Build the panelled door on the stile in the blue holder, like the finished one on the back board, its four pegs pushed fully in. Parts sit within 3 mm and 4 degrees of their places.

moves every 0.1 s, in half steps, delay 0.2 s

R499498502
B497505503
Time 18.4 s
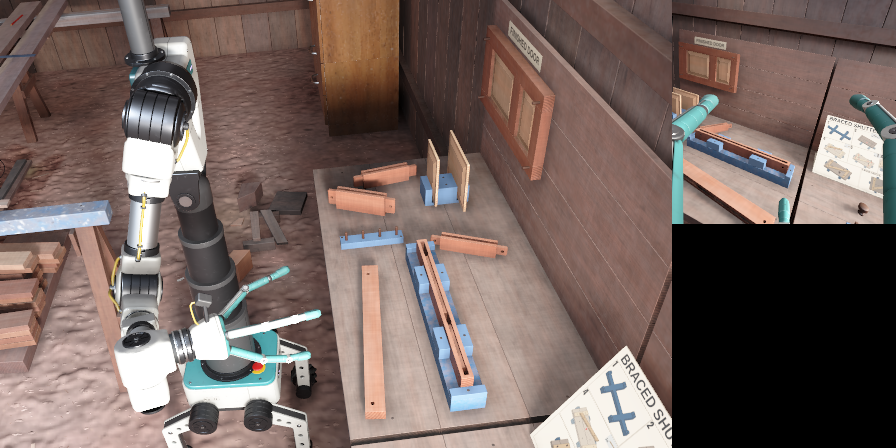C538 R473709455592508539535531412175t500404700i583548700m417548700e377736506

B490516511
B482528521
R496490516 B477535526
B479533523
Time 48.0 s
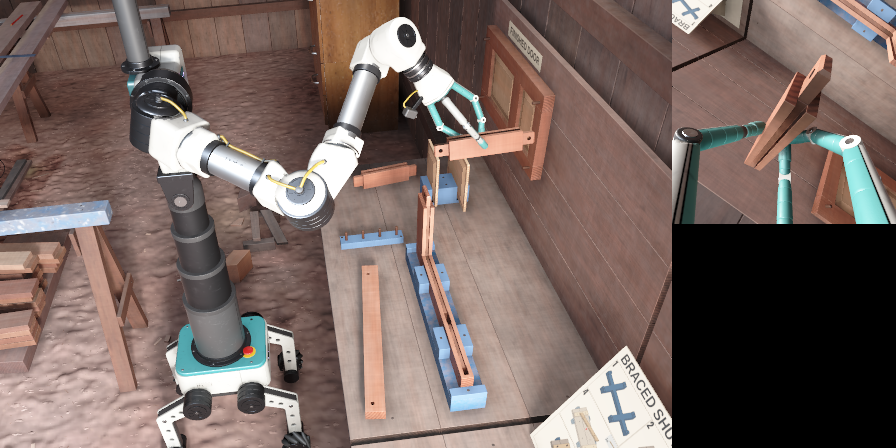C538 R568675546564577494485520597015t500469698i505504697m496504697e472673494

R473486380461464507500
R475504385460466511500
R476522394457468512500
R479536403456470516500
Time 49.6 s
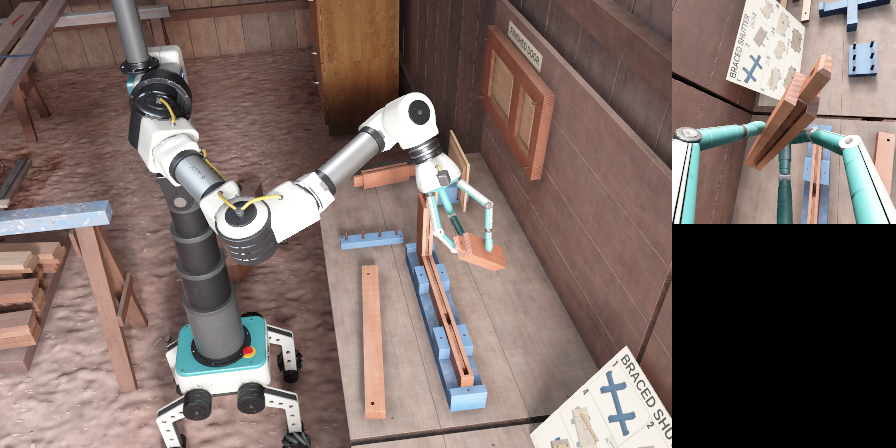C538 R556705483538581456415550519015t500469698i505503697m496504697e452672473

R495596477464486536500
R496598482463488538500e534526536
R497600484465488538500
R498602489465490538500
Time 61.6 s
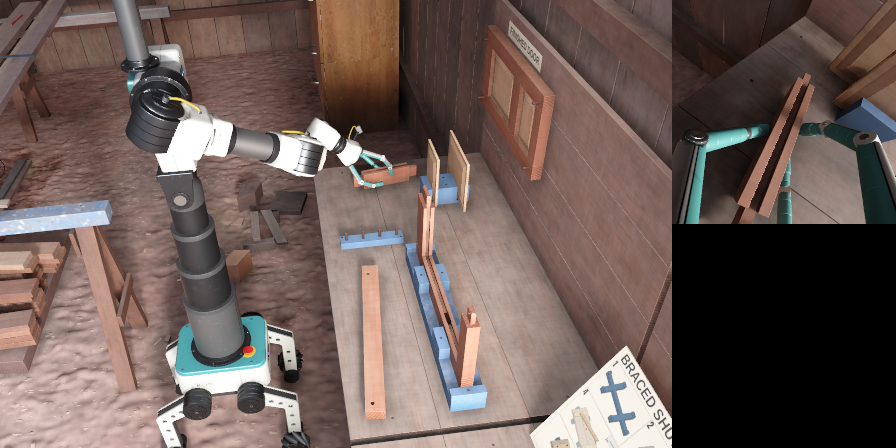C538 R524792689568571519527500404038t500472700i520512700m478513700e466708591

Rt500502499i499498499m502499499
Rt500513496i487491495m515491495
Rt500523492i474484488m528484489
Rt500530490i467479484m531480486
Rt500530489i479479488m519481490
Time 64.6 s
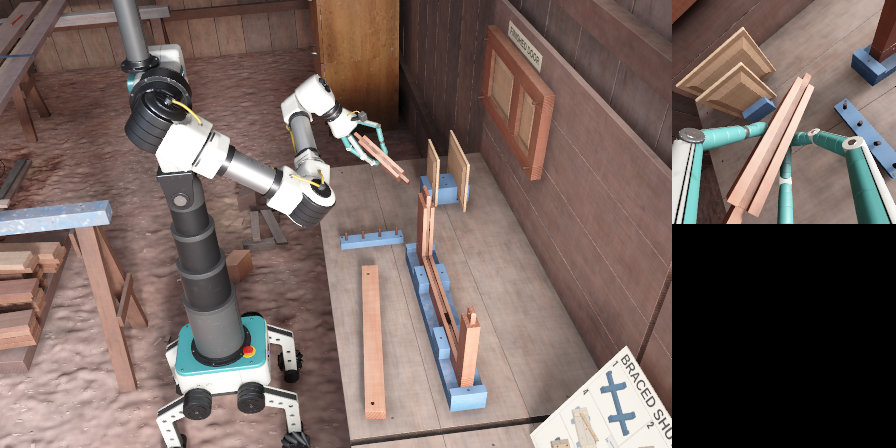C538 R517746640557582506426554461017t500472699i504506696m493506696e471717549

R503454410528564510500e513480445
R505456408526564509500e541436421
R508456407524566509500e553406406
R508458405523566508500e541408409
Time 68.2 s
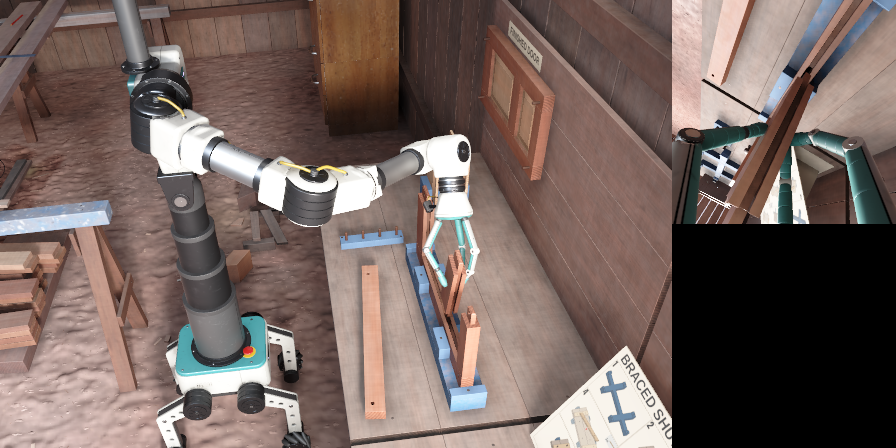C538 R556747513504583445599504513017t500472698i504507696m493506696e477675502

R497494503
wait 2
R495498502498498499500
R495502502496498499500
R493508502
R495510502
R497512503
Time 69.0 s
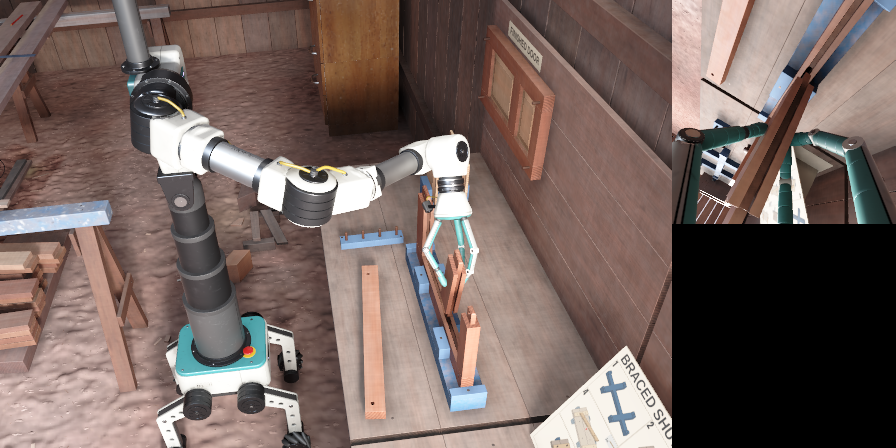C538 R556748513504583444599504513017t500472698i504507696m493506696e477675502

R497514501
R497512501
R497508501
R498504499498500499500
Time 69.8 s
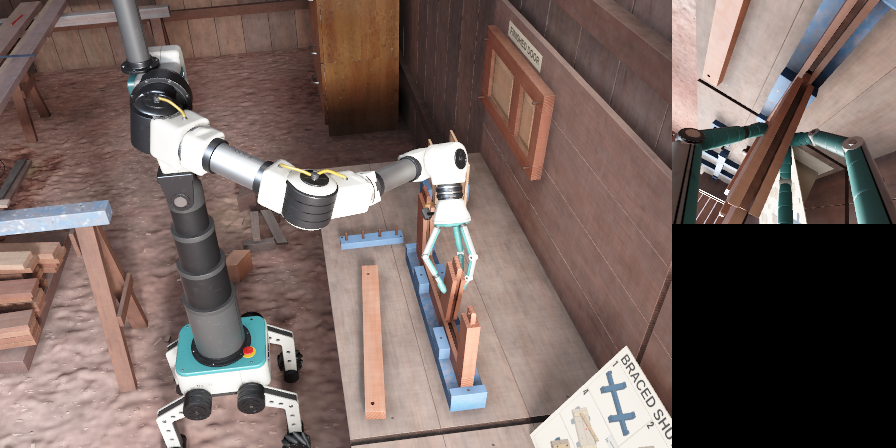C538 R556752512505582443599503513017t500472698i504507696m493506696e477677503

R496510530478500496500
R494514528480500497500
R493520525482500498500
R495524520485498499500
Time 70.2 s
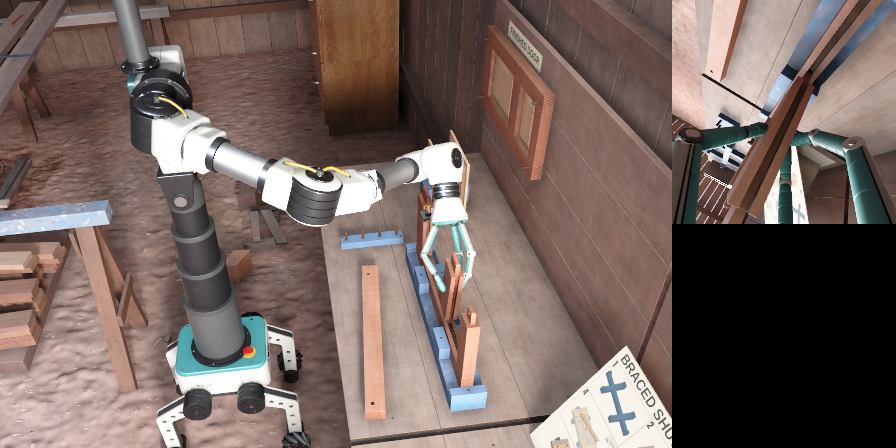C538 R556753515506575434599503513017t500472698i504507696m493506696e480679509

R495526515
R497520508494500498500
R496512505498500499500
R497506503
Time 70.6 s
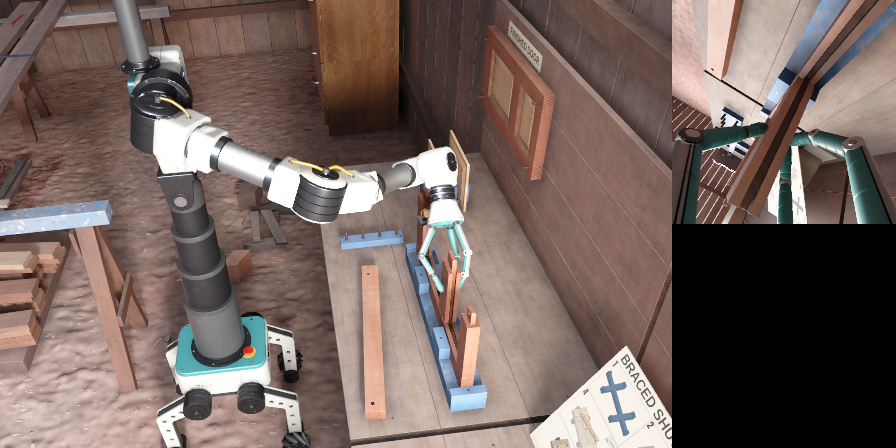C538 R555757518507569428599504513017t500472698i504507696m493506696e481683514

hold
hold
Rt500527492i496488497m505490497
Rt500509498i500494499m500495499
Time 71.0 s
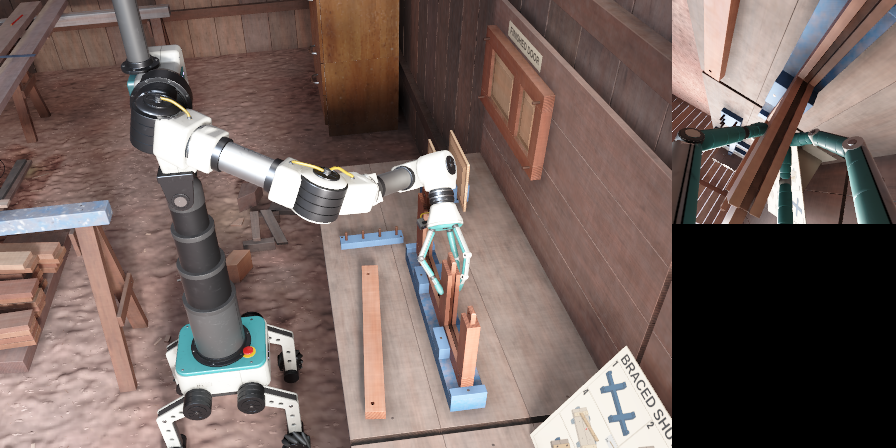C538 R555759518507569428599504513017t500472698i504507696m493506696e481683515

Rt500499500i501500500m499500500
Rt500498500
Rt500499500i502500500m498500500
Rt500499500i503501500m497500500
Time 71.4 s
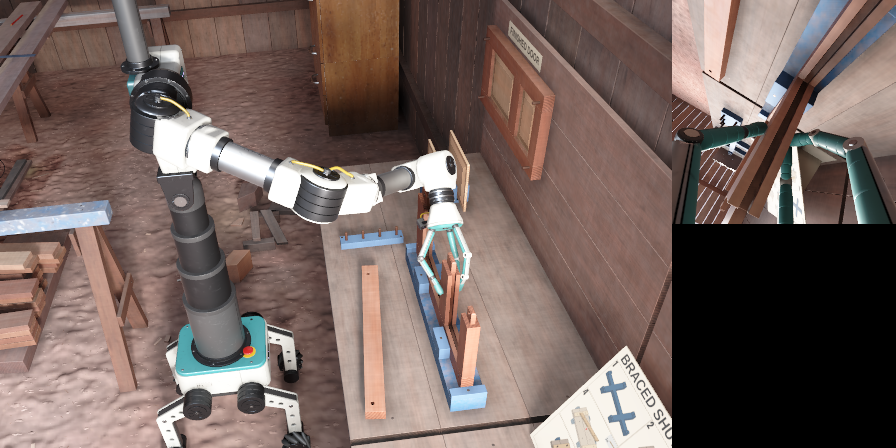C538 R555759518507569428599504513021t500469698i504508696m492508696e481683515

Rt500495500i509503501m492503501
Rt500487500i524510502m478511502
Rt500488501i523510503m479510503
Rt500495501i515506502m487507502
R497494503t500502501i506502501m496502501
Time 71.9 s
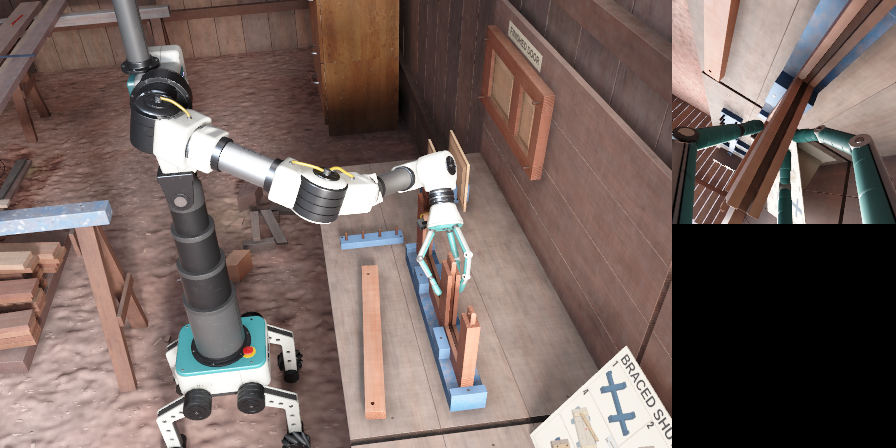C538 R555759518507569428599504513050t500459699i522515698m476515698e481683515

R496482518t500504500
R495466532t500504500m499500500e512484515
R494450553t500504500
R493438561t500499500i503502500m497502500
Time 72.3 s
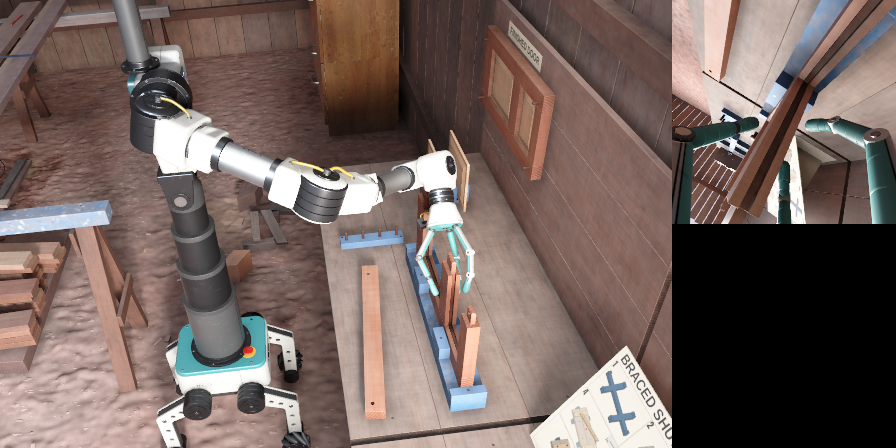C538 R555758519507569428599504513063t500459699i532519699m469519699e481683515

R492428559t500498500e519456524
R493422550e522434523
R493418542e519416518
R494422536e517416519
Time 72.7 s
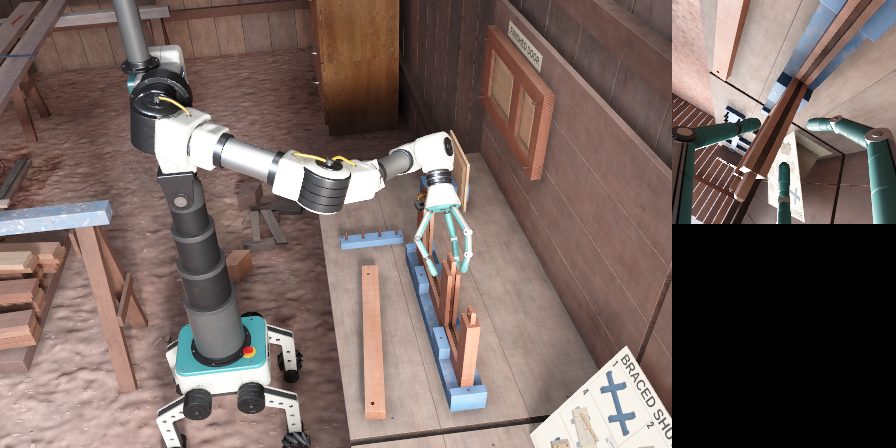C538 R554748529507569428599504514067t500460699i534520699m466520699e484675519

R493444525e512442515
R495470513
hold
hold
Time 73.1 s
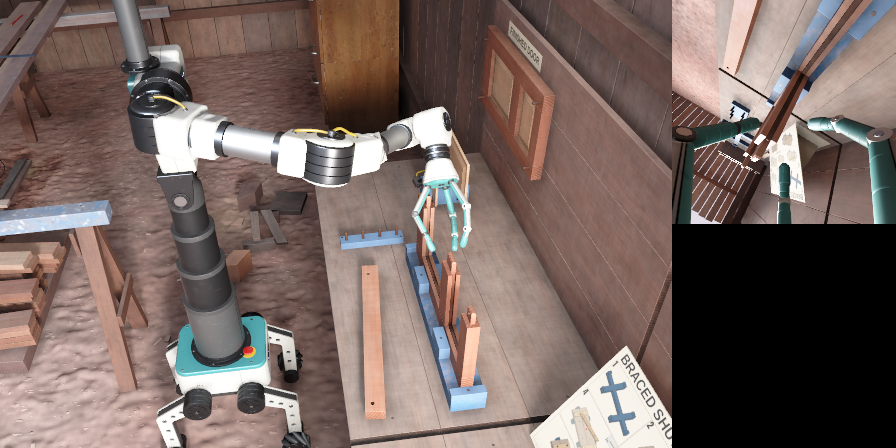C538 R554736534507569428599504514067t500460699i534520699m466520699e487664521

hold
hold
B502503500
B510511499
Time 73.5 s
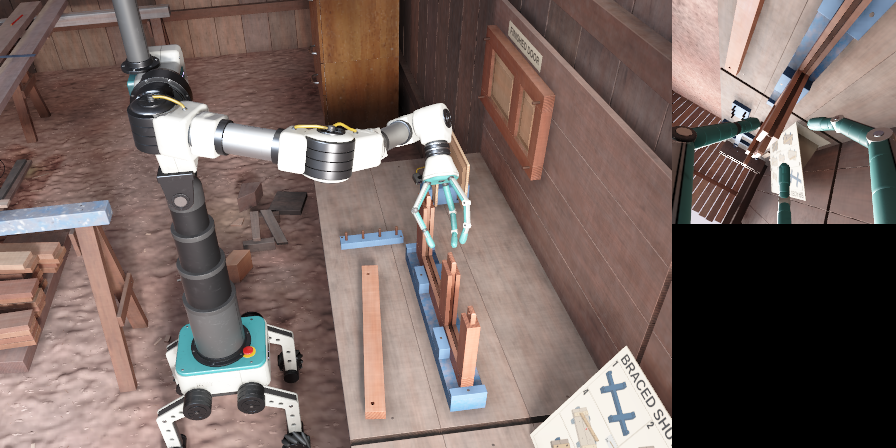C538 R554736534507569428599504513067t500460699i534520699m466520699e487664521

B520523497
B529534495
B534541495
B537544495
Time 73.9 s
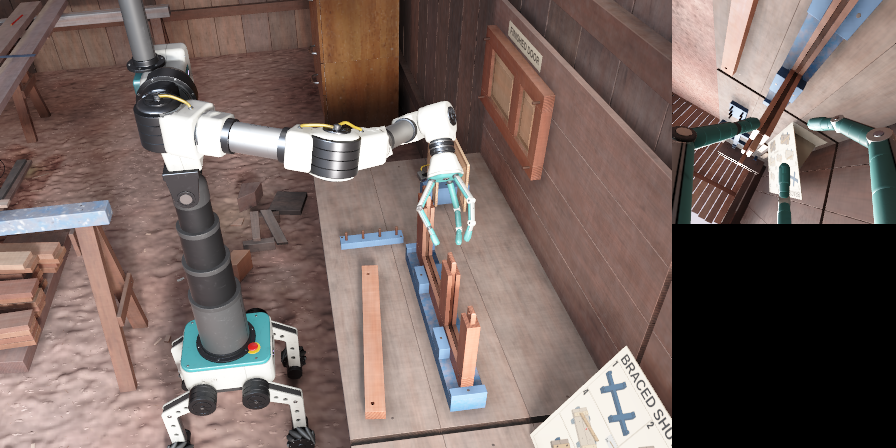C538 R559736540506569428599504513067t500460699i534520699m466520699e493664530

B536542495
B532536495
B524527496
B515516498
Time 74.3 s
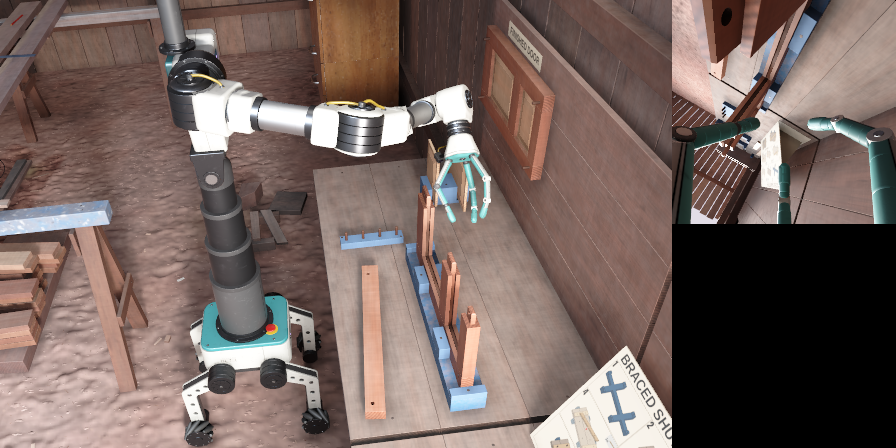C538 R572736561505569427599504511067t500460699i534520699m466520699e504664548

hold
hold
hold
hold
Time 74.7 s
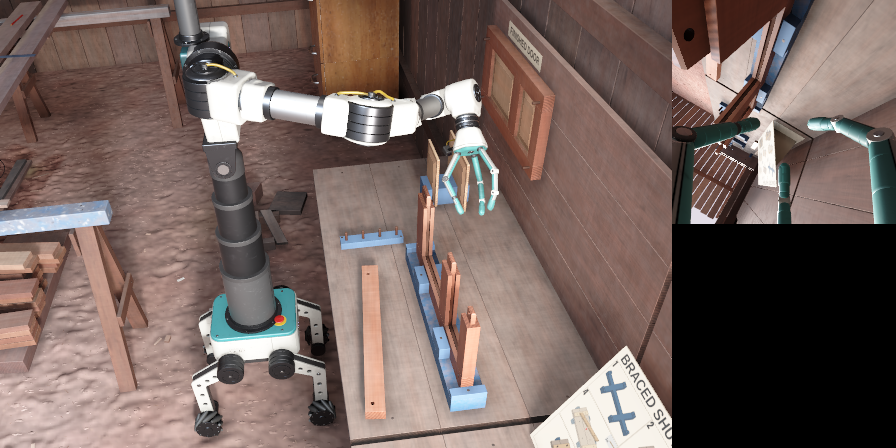C538 R575736563505569428599504511067t500460699i534520699m466520699e507664550

hold
hold
hold
hold
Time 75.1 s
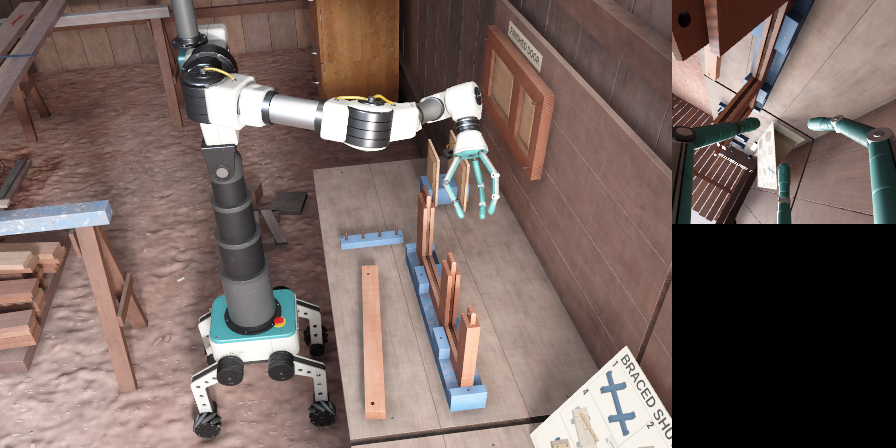C538 R575736562505569428599504511067t500460699i534520699m466520699e507664551

hold
hold
R494496530512498496500t500502500i499499500m501499500e501478498
R490496558524496494500t500507500i494496500m506496500e499456496
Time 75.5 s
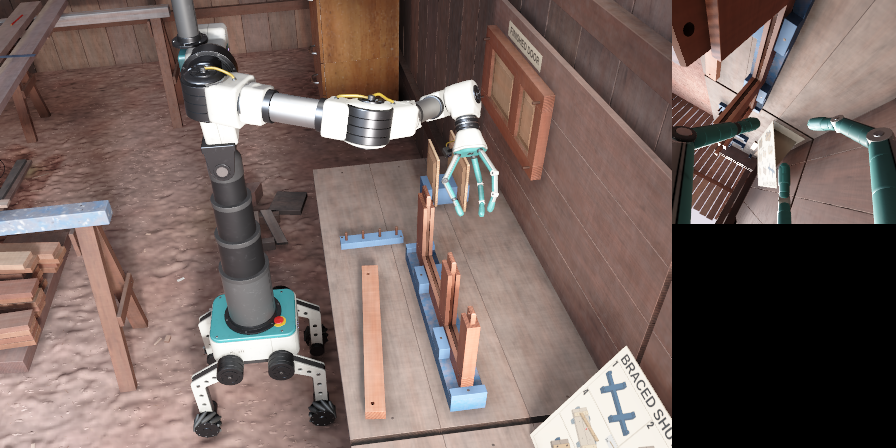C538 R575736563505569428599504511067t500460699i534520699m466520699e507664552

R484494586536496489500t500512500i490494500m510494500e496448488
R481494595542496490500t500507499i491495499m509495499e492462480
R481492601548494490500t500501500i500499500m500499500
R483490602550494492500t500501500i500499500m500499500
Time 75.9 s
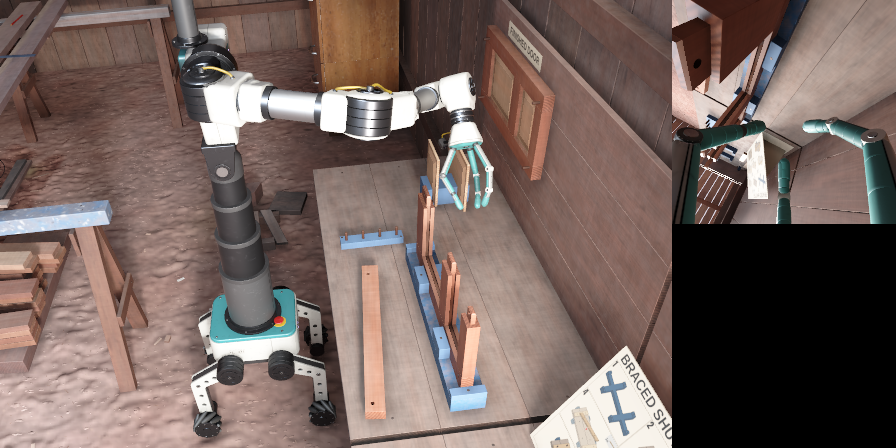C538 R573737575510580441599497513046t500470699i525515699m475515699e507657550

R483492600550496492500t500511498i488493497m512493497
R483492600549496494500t500501500i499500500m501500500
R483492600550496497500t500504499i494497499m506497499
R484492598549496499500t500496501i505503502m495503502
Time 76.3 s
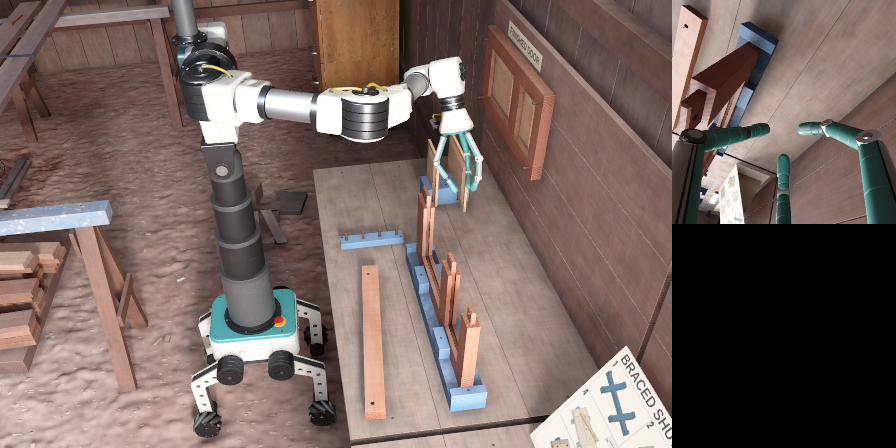C538 R571736594516593466598488514032t500476698i519511697m481511697e505657545

R486492599549496500500
R486494599550496503500
R487496602549496505500
R487498602549496507500
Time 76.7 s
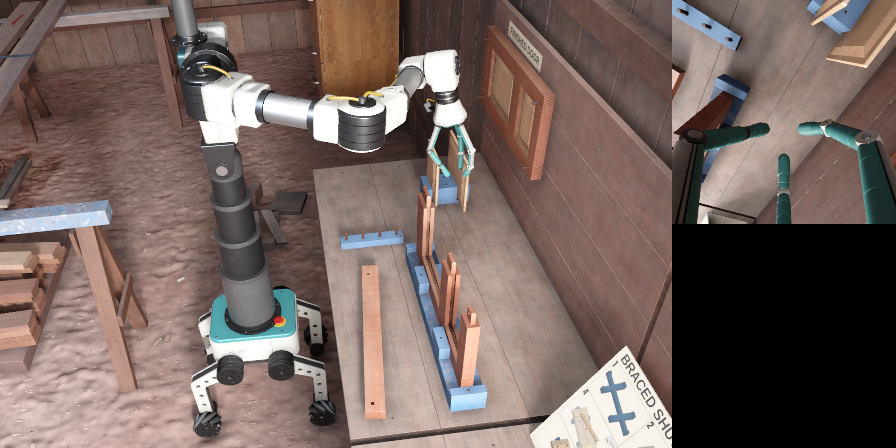C538 R569736613517598495598484512042t500472699i524514699m476514699e504660542

R487500602548496509500
R486504603549496511500
R488508606548496515500
R488512606547496517500e505544521
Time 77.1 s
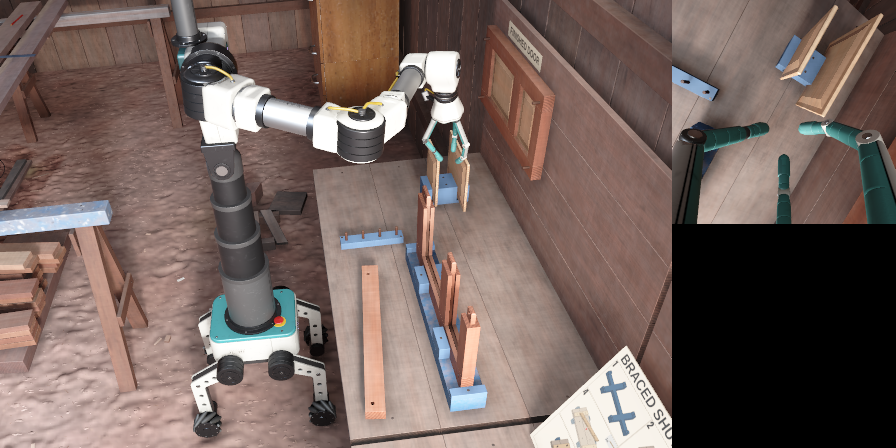C538 R566736632511597523599486510042t500472699i524514699m476514699e503667542

R488522606546496519500
R490532600544496520500
R491548584538496518500
R493556561529496515500
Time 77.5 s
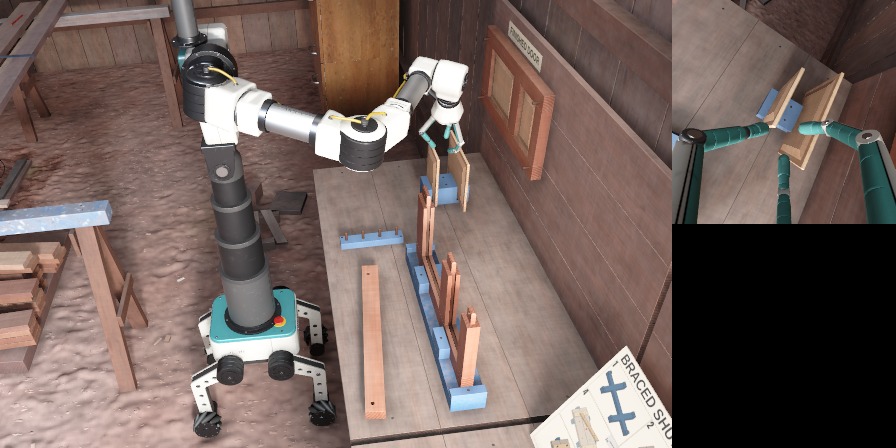C538 R564739652500587549599494510042t500472699i524514699m476514699e504675546

R494544536518498509500
R496522516
hold
hold
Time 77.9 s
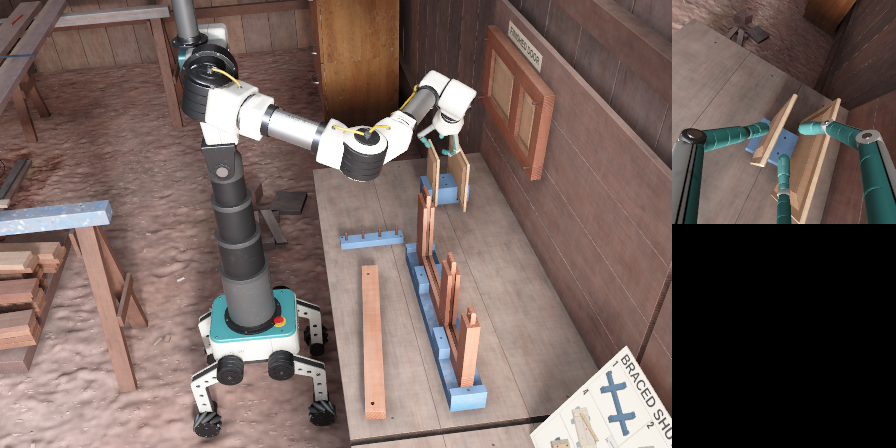C538 R563747660493580560599500511042t500472699i524514699m476514699e504683551

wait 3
R496500501
hold
R497500503
hold
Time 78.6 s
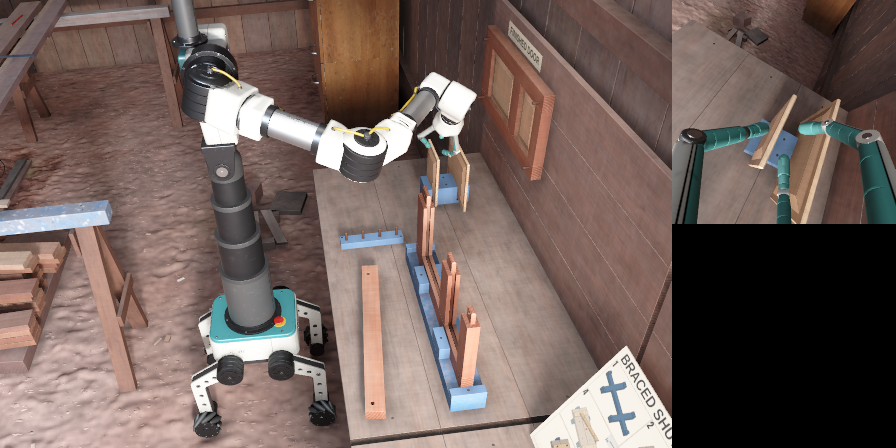C538 R563747660494580560599500511042t500472699i524514699m476514699e504683550

hold
R497516509
R496534516
R495546520
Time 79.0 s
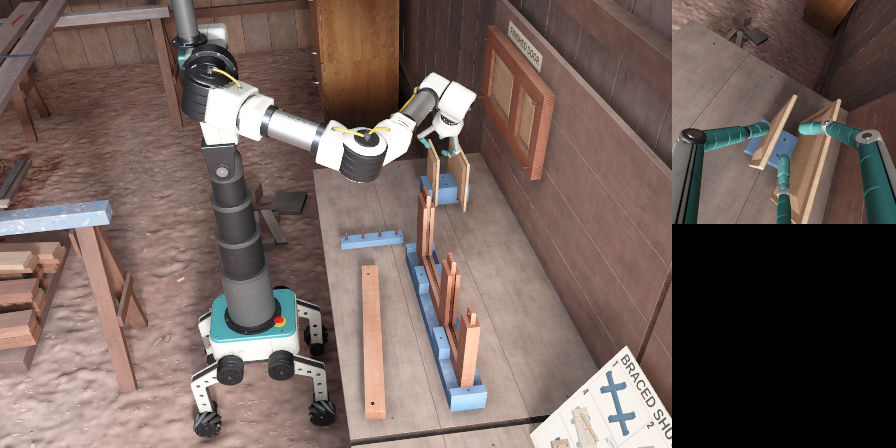C538 R563747661494580560599500511042t500472699i524514699m476514699e504684551

R496546518e505518523
R496544518500500500500
R494544517
R496542516
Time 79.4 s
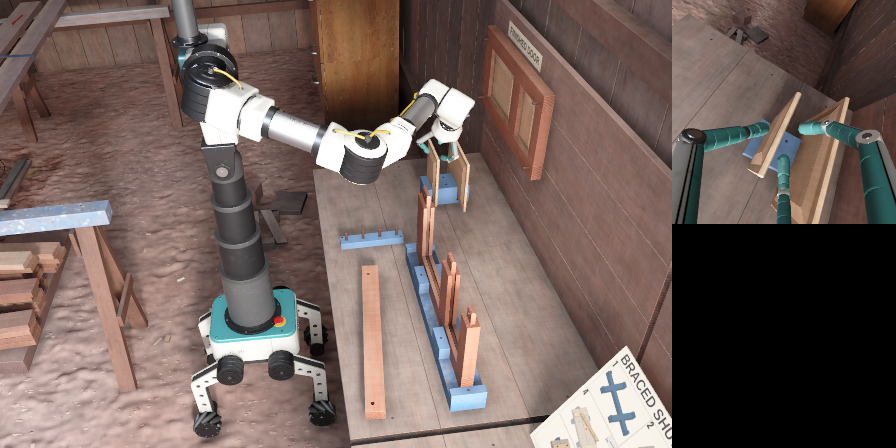C538 R563755663493580560599500511042t500472699i524514699m476514699e504687554

R497536514
R496526511498500499500
R497518508
R496510505
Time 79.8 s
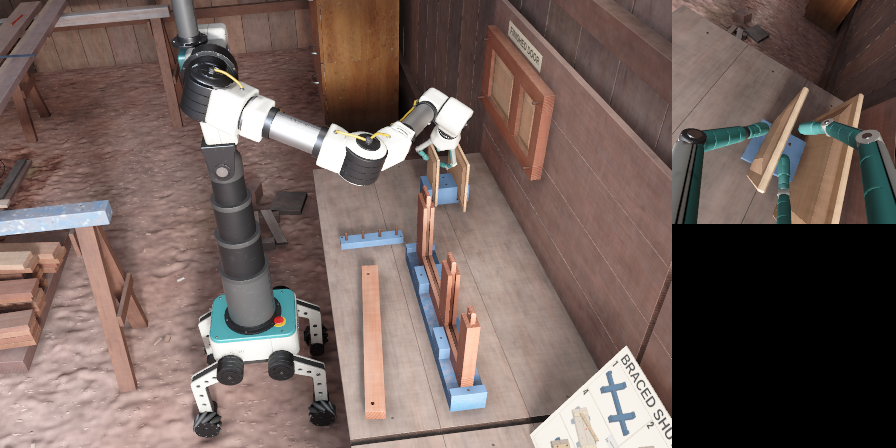C538 R562762666493580560599500511042t500472699i524514699m476514699e503690557

hold
hold
Rt500502500i498499500m502499500
Rt500504500i496498500m504498500
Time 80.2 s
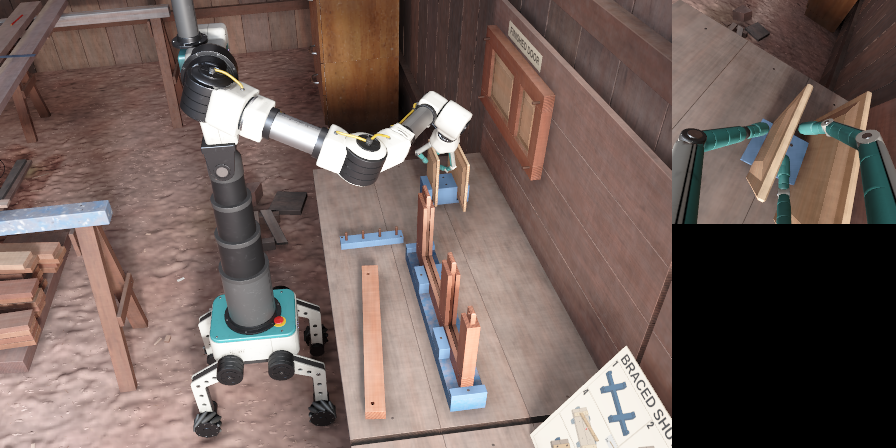C538 R562764666493580559599500511042t500472699i524514699m476514699e503691558

Ri496498500m504498500
Rt500504500i496498500m504498500
Rt500504500i496498500m504498500
Rt500504500i496498500m504498500
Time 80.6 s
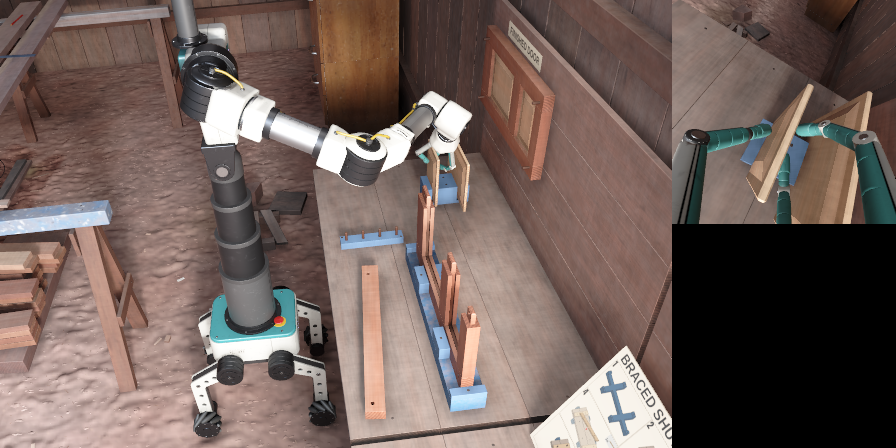C538 R562764666493580559599500511033t500477699i520511699m480511699e503691558

Rt500504500i496498500m504498500
Rt500504500i496498500m504498500
Rt500504500i496498500m504498500
Rt500499500i496497500m504497500
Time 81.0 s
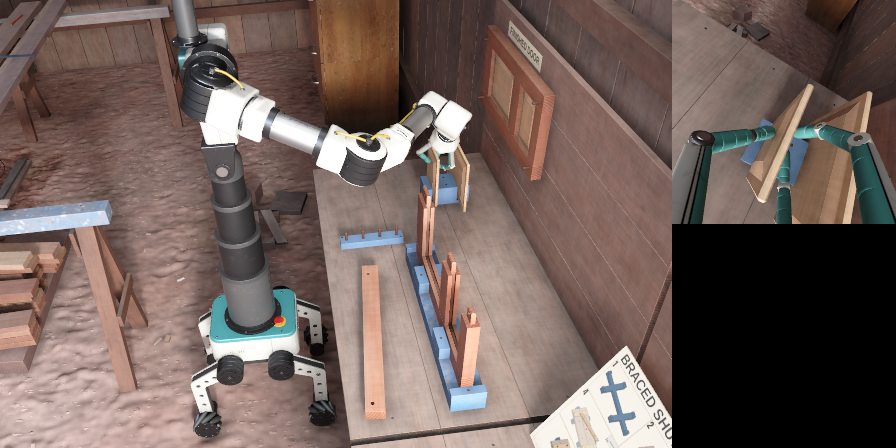C538 R562764666493580559599500511022t500482699i515509699m485509699e503691558

Ri501499500m504497500
Rt500511497i489493496m511493496
Rt500522492i476486488m523486488
Rt500530488i467480482m531480482
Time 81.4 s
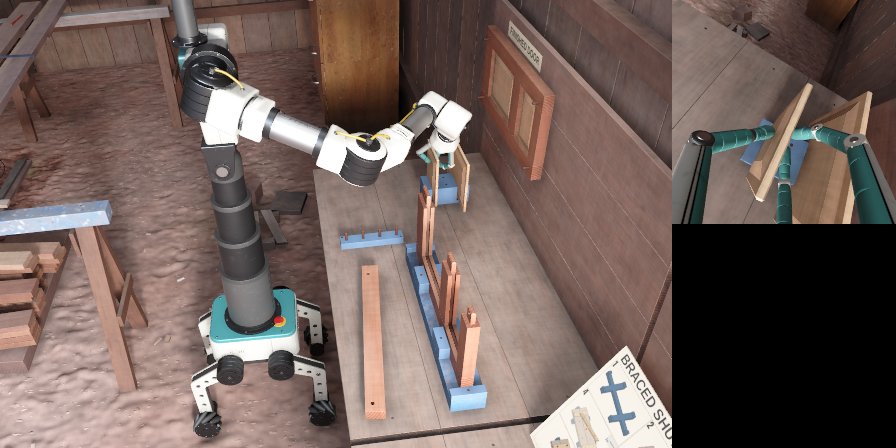C538 R562764666493580559599500511016t500482699i511507699m491507699e503691558

Rt500529488i476480486m524480485
Ri478480487m523479486
Ri479479487
Rm522478486
hold
Ri480478487
hold
Rm521477486
R499496502
Ri481477487m520477486
R499494502
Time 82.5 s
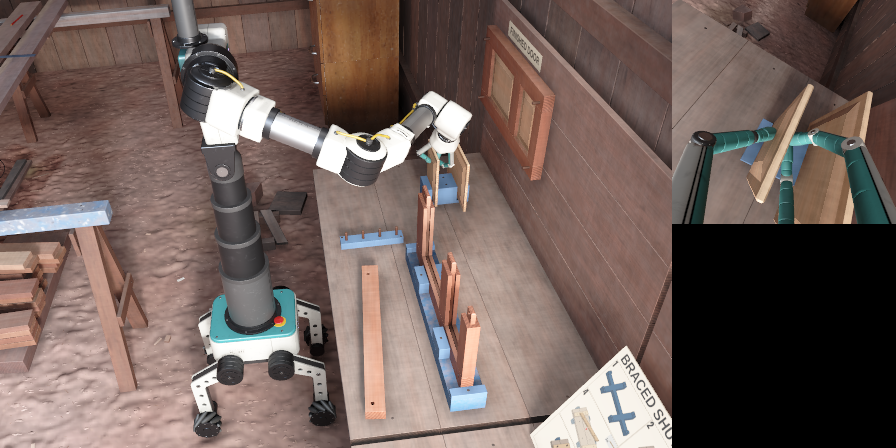C538 R562764666493580559599500511008t500484698i504506696m496506697e503691558

Ri482477488m520477487
hold
hold
R497468501t500530488i483477488m518477487
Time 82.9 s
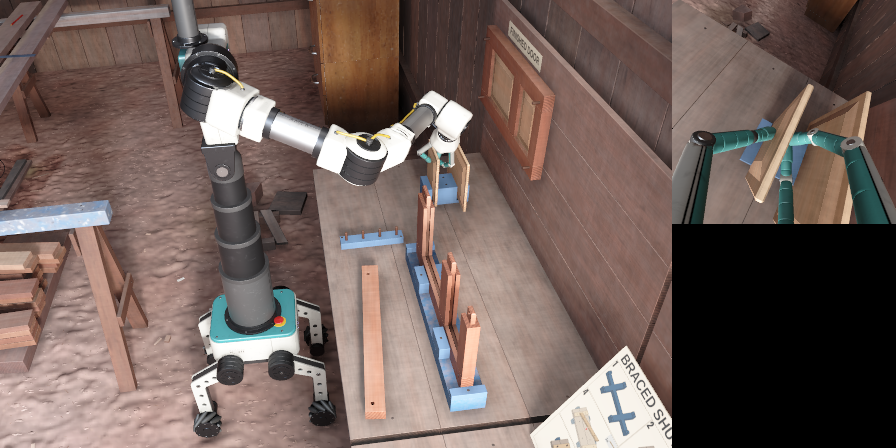C538 R562764666493580559599500511008t500483698i504506696m496506697e504691558

R497436501
R497404501499498497500i484477489
R495392496498494493500e511448481
R494400481493484483500t500529489i475482485m525482485e509442474
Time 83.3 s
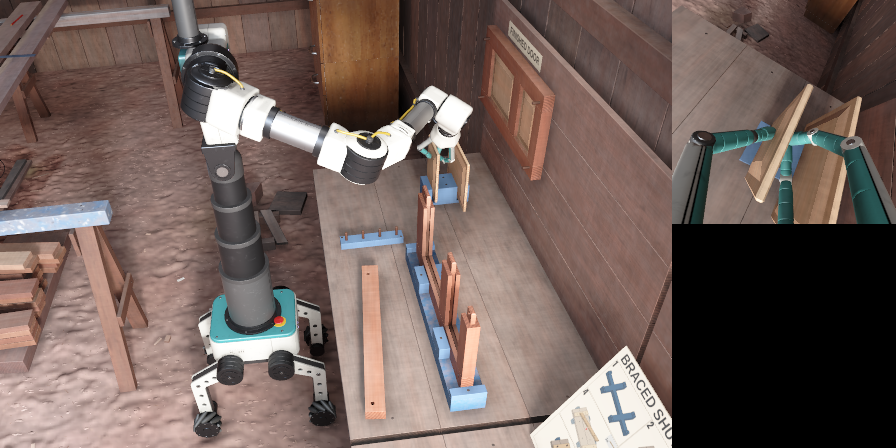C538 R562756666493580559599500511008t500483698i504505696m496505697e504687556

R493416459489474473500
R492432440484466467500
R490440426481462465500
R490444420480462467500
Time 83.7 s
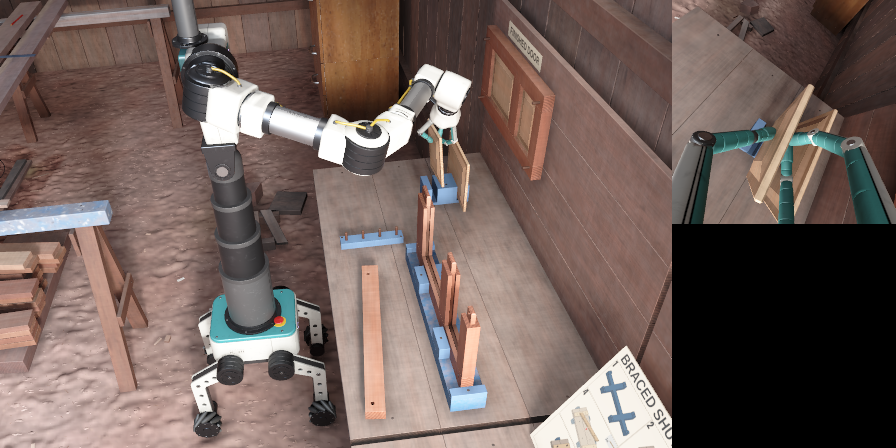C538 R562741660497584554596488524008t500483698i504506696m496506697e505678550

R490448416480460467500
R491452414479460469500t500528489
R491454414478458471500e480458448
R491454414478458473500e481458453
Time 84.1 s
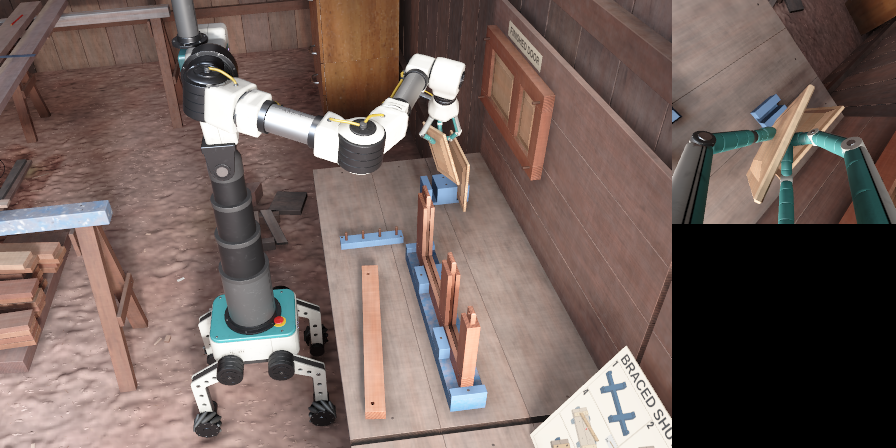C538 R561733645503590544584474548008t500483698i504506696m496506697e502671540

R491456414477458475500e477460451
R491458414475458474500e478464456
R491458412475458476500
R491458414474456478500
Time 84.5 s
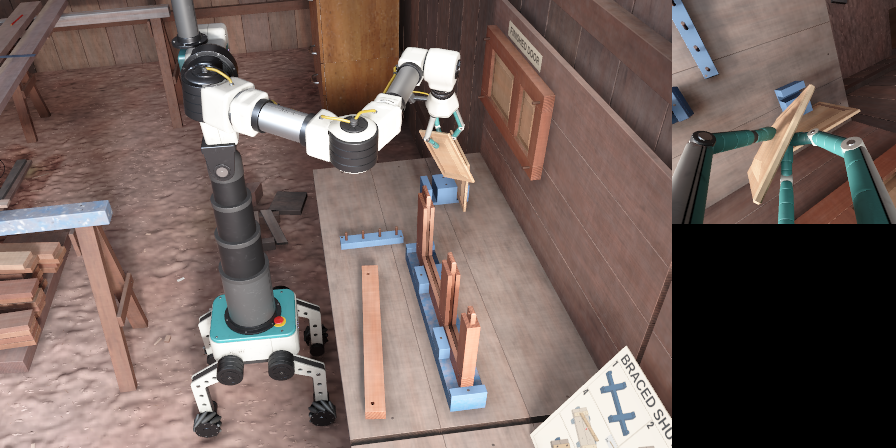C538 R560726629509594533564469570008t500483698i504506696m496506697e498664532

R491460414475456480500
R491462414474454484500
R492462414473454486500
R492462414473454486500
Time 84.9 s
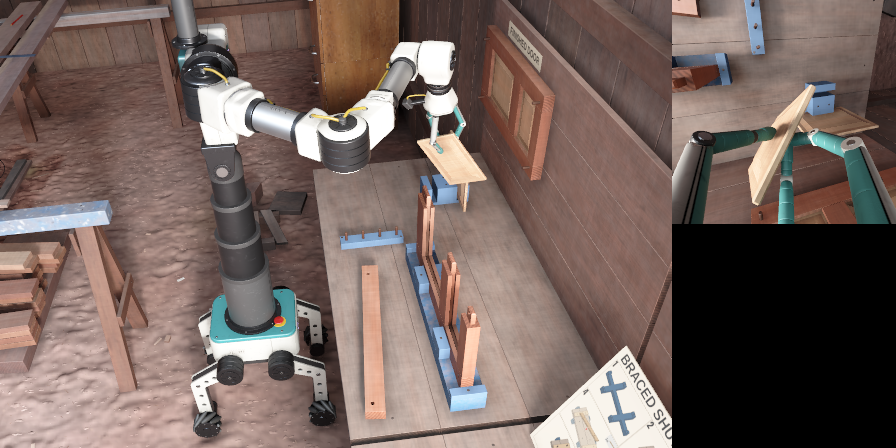C538 R560720613513597522540474588008t500483698i504506696m496506697e494660525

R492464416472454488500e474474467
R491464414472454490500e470472466
R491464414471454492500
R492464416470454494500
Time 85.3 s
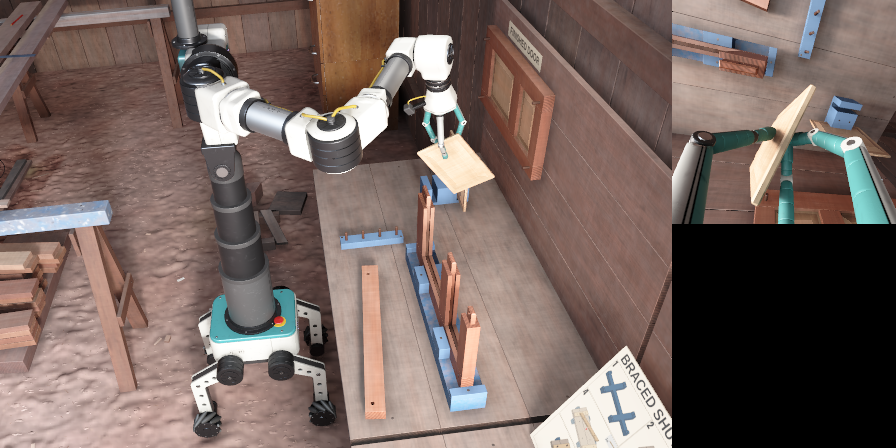C538 R559714597516598511512487598008t500483698i504506696m496506697e489655519

R492464416470454494500
R492466414472454496500
R492466414471454498500
R492466414470454502500
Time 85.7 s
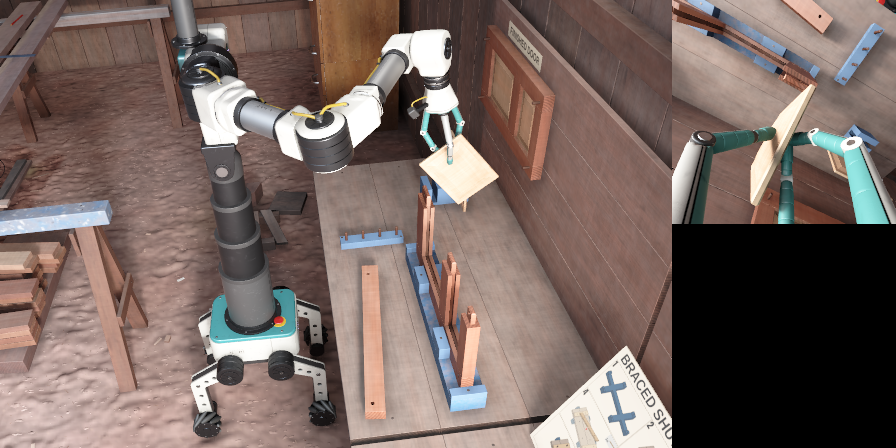C538 R558709581518598499484504599008t500483698i504506696m496506697e484652514

R492468414469454504500
R492468414470454506500e474486478
R491468412470454506500e472486477
R491468412471454509500e472490477
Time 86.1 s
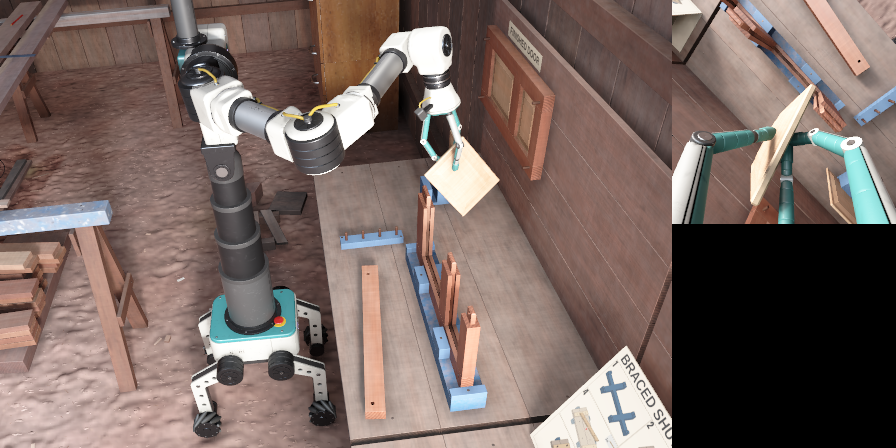C538 R557704565518597487458520588008t500483698i504506696m496506697e480650511

R491468412471456511500e470490477
R493470413470456513500
R493470413472456513500
R494470411471456515500
